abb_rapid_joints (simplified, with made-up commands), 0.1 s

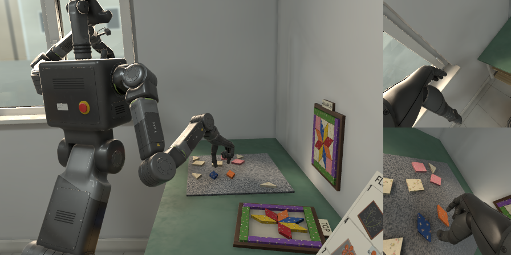R joints -28 20 31 132 17 -77 24, 259 -440 72, 0 -1 -100, 84 -55 1, 34, tips 15 13 124, 15 80 126, 6 43 74, -10 40 66, -22 39 59. L joints 103 50 -57 119 83 -109 64, 387 200 478, 0 0 -100, -100 0 0, 96, tips 15 12 123, 21 -106 124, 4 -106 125, -13 -107 122, -28 -104 102. Torso joints 366. Base. Camera -929 -822 527, 89 39 -23, 39 -92 -4
T_ROB_R: MoveAbsJ [-28.4,19.7,31.1,132.4,17.3,-77.4,23.7], v10, fine, tool0;
T_ROB_R: g_MoveTo 33.5;
T_ROB_R: Set_thumb [15.2,13.2,124.4];
T_ROB_R: Set_index [14.9,80.1,125.8];
T_ROB_R: Set_middle [6.1,43.4,74.3];
T_ROB_R: Set_ring [-9.8,40.0,65.8];
T_ROB_R: Set_little [-21.7,39.4,59.1];
T_ROB_L: MoveAbsJ [103.3,50.0,-57.3,119.4,83.0,-109.2,63.9], v10, fine, tool0;
T_ROB_L: g_MoveTo 96.0;
T_ROB_L: Set_thumb [15.0,12.0,123.1];
T_ROB_L: Set_index [21.1,-105.7,124.2];
T_ROB_L: Set_middle [4.0,-106.2,125.3];
T_ROB_L: Set_ring [-12.5,-106.9,121.5];
T_ROB_L: Set_little [-28.1,-104.4,102.2];
Set_torso [366.0];
Set_base [0.0,0.0,0.0];

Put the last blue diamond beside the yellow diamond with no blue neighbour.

T_ROB_R: MoveAbsJ [-28.4,14.8,25.4,134.1,8.7,-77.6,26.9], v300, fine, tool0;
T_ROB_R: g_MoveTo 34.0;
T_ROB_R: Set_thumb [15.3,13.3,124.4];
T_ROB_R: Set_index [14.9,80.3,125.9];
T_ROB_R: Set_middle [5.8,43.5,73.6];
T_ROB_R: Set_ring [-9.8,39.9,65.5];
T_ROB_R: Set_little [-21.4,39.5,58.8];
